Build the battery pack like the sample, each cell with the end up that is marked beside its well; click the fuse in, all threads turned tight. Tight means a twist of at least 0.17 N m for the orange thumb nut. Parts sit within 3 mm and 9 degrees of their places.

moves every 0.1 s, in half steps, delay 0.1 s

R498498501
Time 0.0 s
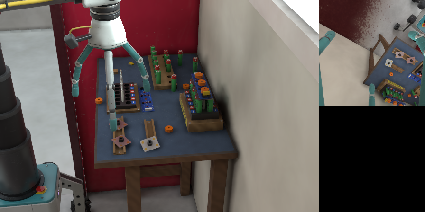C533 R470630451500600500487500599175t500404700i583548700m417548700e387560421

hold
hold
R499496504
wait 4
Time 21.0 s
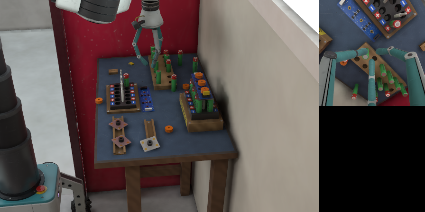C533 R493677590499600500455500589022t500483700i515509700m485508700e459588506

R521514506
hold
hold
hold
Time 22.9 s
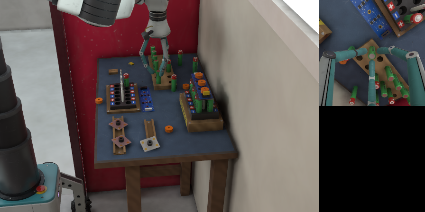C533 R496685591500600500451500587020t500484700i515508700m485509700e458592509

Rt500506500i495497500m505497500
Rt500502499i499499499m501499499
Rt500505497i494496497m506496497
Rt500509496i488493495m512493495
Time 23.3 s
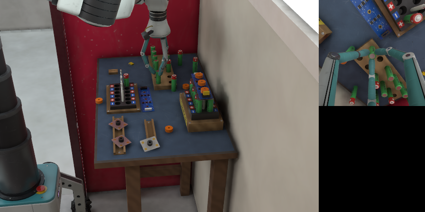C533 R496685591500600500451500587016t500487700i513507700m487508700e458592509

hold
Ri489494496m511494496
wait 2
R498482501
R498462501e508474494
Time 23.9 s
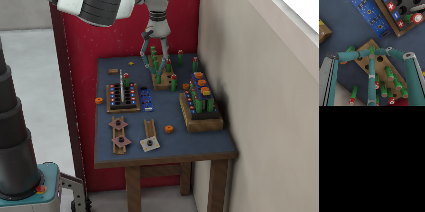C533 R496685591500600500451500587014t500488699i512507699m488507699e458592509

R496426501
R488400497
R470384490
R447390481
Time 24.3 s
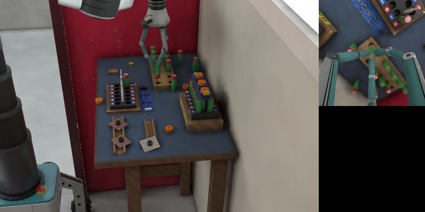C533 R494670590500600501451500587014t500488699i512507699m488507699e460584505

R420420467
R397456459498498501500
R386494454e487502436
R389526457e483516441
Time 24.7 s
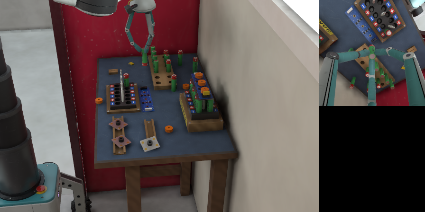C533 R479661583501600500451500587014t500488699i512507699m488507699e459581494

R415564468
R445590481
R475588493
R490568499
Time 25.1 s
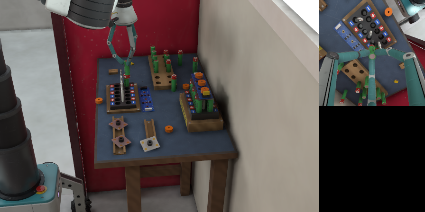C533 R467674579500600500451500587014t500488699i512507699m488507699e456588489

R495536503
R498514501
R498502501
hold
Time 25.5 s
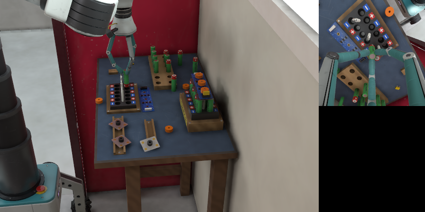C533 R467679579500600500451500587014t500488699i512507699m488507699e455590490

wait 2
R499502504
R499510504
R499520504
R499530504
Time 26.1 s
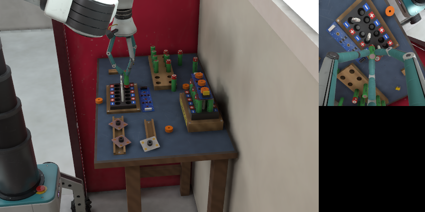C533 R467680579500600500451500587014t500488699i512507699m488507699e455591490

R498530501
R498528499
R498518499
hold
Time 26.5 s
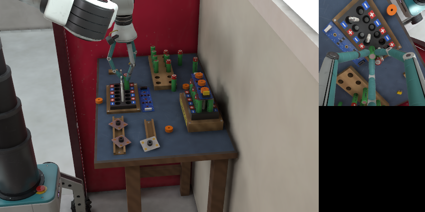C533 R467686579500600500451500587014t500488699i512507699m488507699e454594491

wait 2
Rt500504499i494497498m506497498
Rt500500501i500500501m500500501
Rt500499500i501500500m499500500
Rt500499500i501501500m499501500
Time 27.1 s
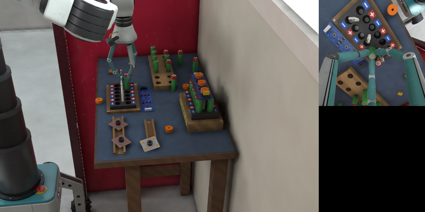C533 R467686579500600500451500587016t500487700i513507700m487508700e454594491

Rt500498499i502501499m498501499
hold
Rt500498500
Rm501500500
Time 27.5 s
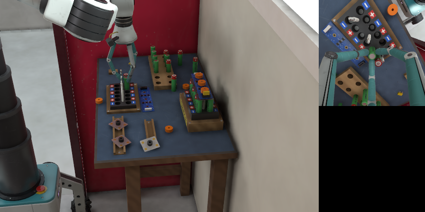C533 R467686579500600500451500587020t500485699i514508699m485509699e454594491

R498488501t500498500m501500500
R498472501
R502444501501502498500t500499500
R506412502e513452489
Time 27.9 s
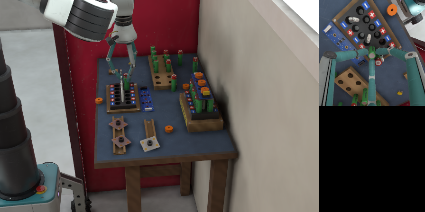C533 R467683579500600500451500587021t500483699i515508699m486509699e455593490

R519390505500506500500e517438492
R540380507500512500500e518432501
R565398512499520502500
R594428513500526500500
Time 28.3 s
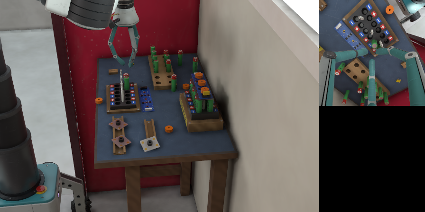C533 R472665579501600500455500589021t500483699i515508699m486509699e458582490

R616458517500532500500
R628480517500536500500
R628504519500536500500
R620532517499534498500
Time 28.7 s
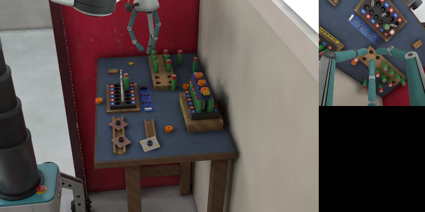C533 R492658582500600500473500596021t500483699i515508699m486509699e460579498

R596564512499526498500e504526561
R566592508499518498500e496542551
R536598504501510498500e493542533
R514584502
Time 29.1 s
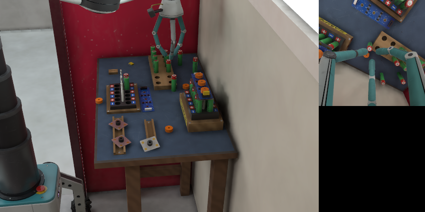C533 R508670584499600499488500599021t500483699i515508699m486509699e460585508

R504552501
R498526501
hold
hold
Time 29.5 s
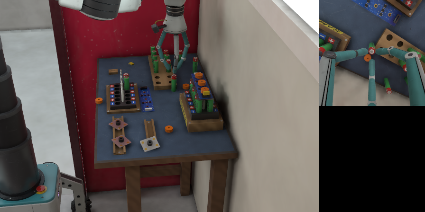C533 R510679584500600500489500599021t500483699i515508699m486509699e459588509

hold
R498506501t500497500i503502500m497501500
R499518502500502500500
R499532502
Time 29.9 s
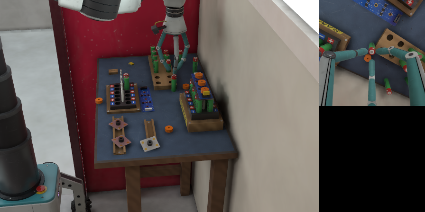C533 R510681584500600500489500599026t500480699i517510699m483510699e459589509

R498538501
R498528501
R498514501
hold
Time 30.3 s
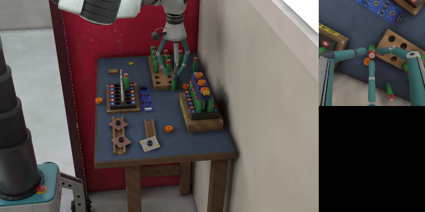C533 R510686584500600500490500599028t500480699i518510699m483510699e458592510

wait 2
Rt500502500i498499500m502499500
Rt500504500i496498500m503498500
Rt500504500m503498500
Rt500504500i497498500m503498500
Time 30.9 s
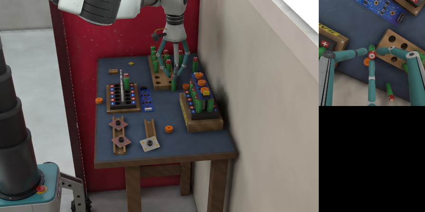C533 R510686584500600500490500599022t500483699i515509699m485508699e458592510

Rt500504500i497498500m503498500
Rt500504500i497498500m503498500
Rt500499500i496498500m500501500
Rt500503499i496497499m504498499
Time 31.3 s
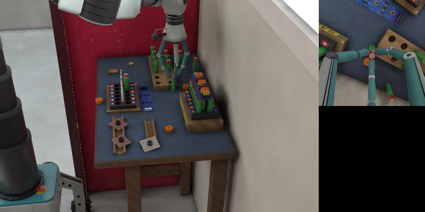C533 R510686584500600500490500599016t500486700i512507700m487507699e458592510

Rt500508497i491495496m510494496
Rt500506498i495497497m508495497
hold
Ri495497498
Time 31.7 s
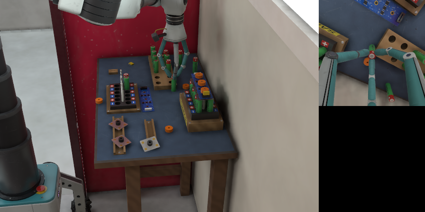C533 R510686584500600500490500599014t500487699i512507699m488507699e458592510

Ri494497498
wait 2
R498480501t500505498m507495497
R496460501t500506498i493496498m507494497
R494422500
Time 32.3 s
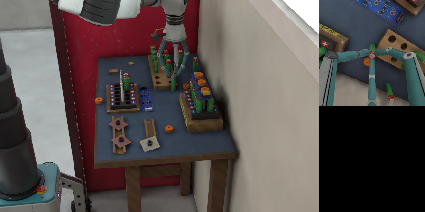C533 R510685584500600500490500599014t500487699i512507699m488507699e458591510

R487394501m508494497
R479372500e514438471
R464368503i493496497e512434470
R446374502i492496497
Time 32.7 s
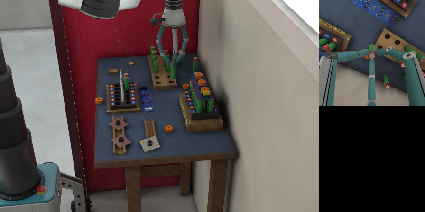C533 R508667584500600500490500599014t500487699i511507699m488507699e461581504

R423388502t500507498m509493496
R398416501
R380442500
R367470501e494496463
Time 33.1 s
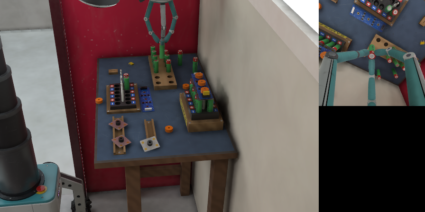C533 R494649584501600501490500599014t500487699i511507699m488507699e461575497

R363490501e493502471
R365514502
R373540500
R396574500
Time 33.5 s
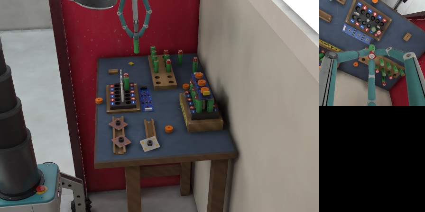C533 R471649584501600500490500599014t500487699i511507699m488507699e459577493

R423600502
R451618503
R470622502
R485602502
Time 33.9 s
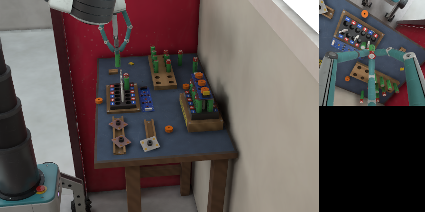C533 R459666584500600500490500599014t500487699i511507699m488507699e456589493

R494574500500498500500e489534501
R498538501
hold
hold
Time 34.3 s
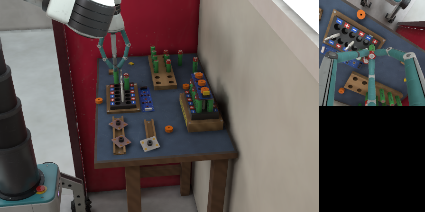C533 R458678584500600500489500599014t500487699i511507699m488507699e455593494

hold
R499504502
R499510504
R499522504
R498528501
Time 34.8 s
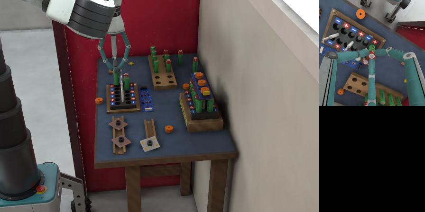C533 R458680584500600500489500599014t500487699i511507699m488507699e455594494

R498532501
R498526501
R498516501
R498508501
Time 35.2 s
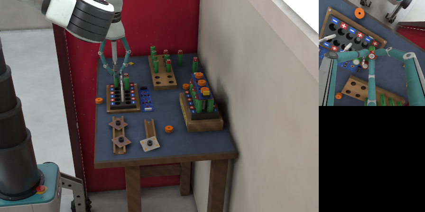C533 R458685584500600500489500599014t500487699i511507699m488507699e454597494

hold
R498500501
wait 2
Rt500503499i496497499m505496498
Rt500501500i500500501m500500501
Rt500499500i501501500m499500500
Rt500499500m499501500
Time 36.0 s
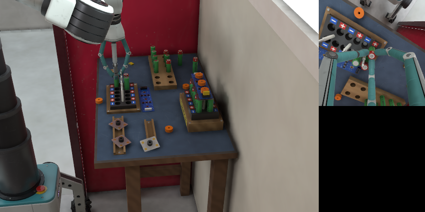C533 R458686584500600500489500599017t500486699i512508699m486507699e454597494

Ri501500499
hold
R498490501
R498476501
R505450505501502498500
R513422514501506498500
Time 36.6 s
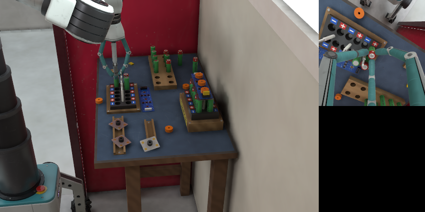C533 R458684584500600500489500599018t500485699i513507699m486508699e454596494

R533418530498512499500t500499500i501501500
R560436552498520499500t500498500m499500500
R583464569499528502500i501501501e520476570
R597484579500532500500e516484579
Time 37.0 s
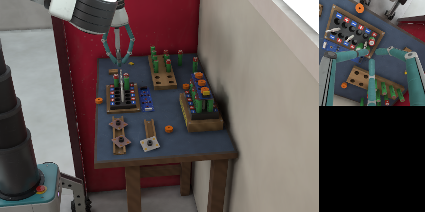C533 R465672590501600500497500600020t500484699i514508699m486508699e458590501

R600494582500534500500m500501500
R600496582501534498500
R595506576501532498500
R585520569501528498500
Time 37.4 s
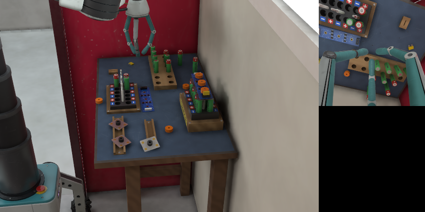C533 R483671603500600499517501599021t500483699i515509700m486509699e459589518

R563536551501522498500
R535542530
R515534512
R503520503
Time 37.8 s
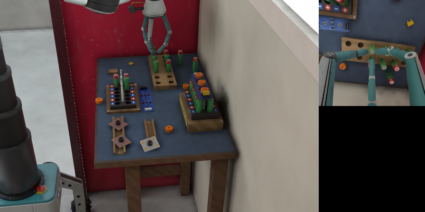C533 R493677611499600499529501596021t500483699i515509700m486509699e457592528

hold
hold
hold
R496506501t500497500i503501500m497501500
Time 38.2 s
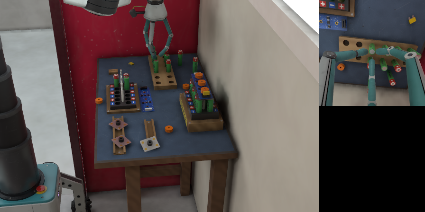C533 R493679611500600500529500596021t500483699i515509700m486509699e457592528

R496516501
R498530501i502501500
R497538503
R497530503
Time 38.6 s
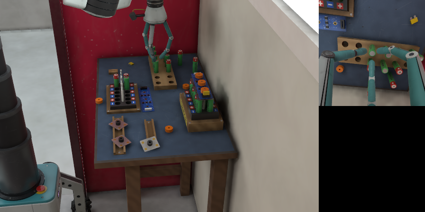C533 R493683611500600500529500596027t500480699i517510700m483510699e456595529

hold
hold
hold
Rt500501500i497499500m502499500
Rt500504500i495498500m504498500
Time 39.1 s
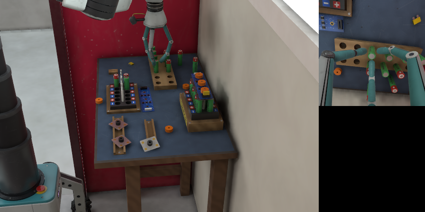C533 R493685612500600500529500596026t500481699i516510700m483510699e456596529

Ri496497500
Rt500504500i496497500m504498500
Rt500504500i496497500m504498500
Ri495498500m504498500
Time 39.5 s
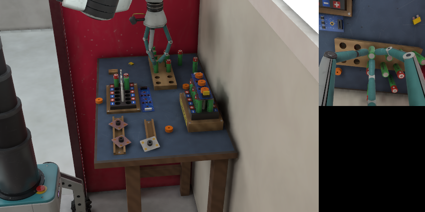C533 R493685612500600500529500596016t500485699i512507700m487507700e456596529

Rt500501500i496498499m503498499
Rt500505498i491495496m508495496
Rt500507497i489494495m511494495
hold
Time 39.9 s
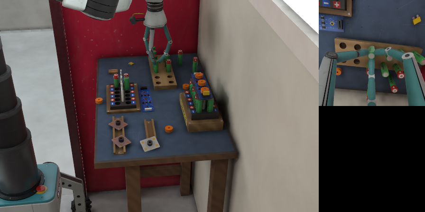C533 R493685612500600500529500596014t500486699i511506700m488506699e456596529

hold
hold
R498480501e505486497
R498460501e510476494
R498422499e516460488
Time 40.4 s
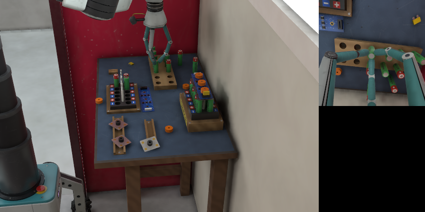C533 R493684612500600500529500596014t500486699i511506700m488506699e457594529

R493394496e518450480
R488372492e520440472
R478366483e520438464
R465372470e518442451
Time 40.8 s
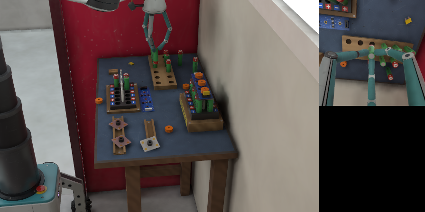C533 R492666611501600500529500596014t500486699i511506700m488506699e460585524

R450382455
R432408438
R416436423
R404468411
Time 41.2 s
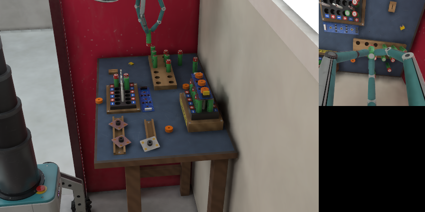C533 R484648602501600500529499596014t500486699i511506700m488506699e462578510

R401490408
R404522411
R412552420
R430584437e474546430
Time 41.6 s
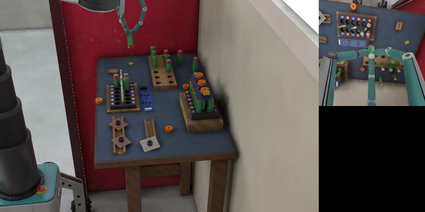C533 R467647586501600500529499596014t500486699i511506700m488506699e459581493

R448608457i490494496m511496497e474554451
R468622474
R480624488499500502500
R489602495
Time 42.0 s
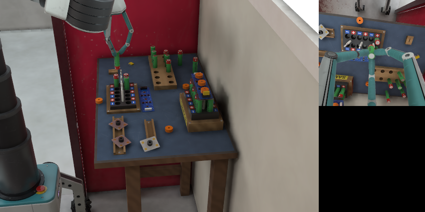C533 R459666579500600500529500596014t500486698i511506700m488507699e454591488

R494574498
R496540501
hold
hold
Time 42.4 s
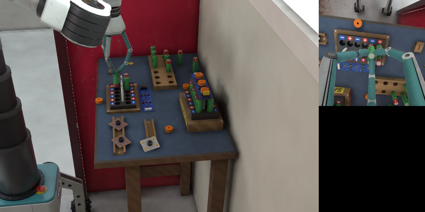C533 R458678578500600500529500596014t500486698i511506700m488507699e452597488

hold
hold
R501500504
R502502507
R500504506m510494496
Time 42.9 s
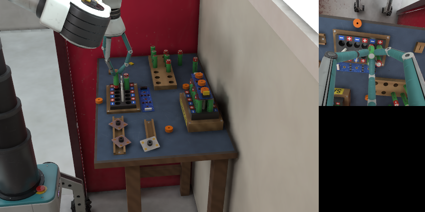C533 R458679578500600500529500596014t500486698i511506700m488507699e452597488

R499506504
R498516501
R498526501
R498530499
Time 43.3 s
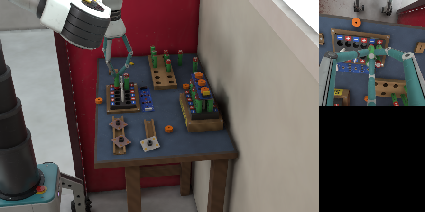C533 R458682579500600500529500596014t500486699i511506700m488506699e452598488

R498528499
hold
R498508501
hold
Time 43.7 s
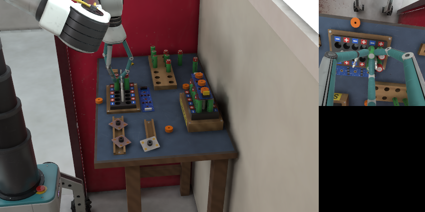C533 R458686578500600500529500596014t500486699i511506700m488506699e451600488

hold
hold
hold
hold
